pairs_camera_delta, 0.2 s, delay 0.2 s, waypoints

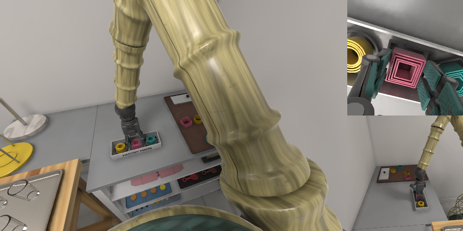R -211 142 743, 1 76 65, 95 -21 24, 54. Base. Head -24 41. Camera 1479, 0 -75 -66

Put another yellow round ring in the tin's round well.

position x=+29 y=-31 z=-5 grip=+15 | base forward=+0 left=+0 turn_left=+0.0 | head pan=+0.5 tilt=+0.0
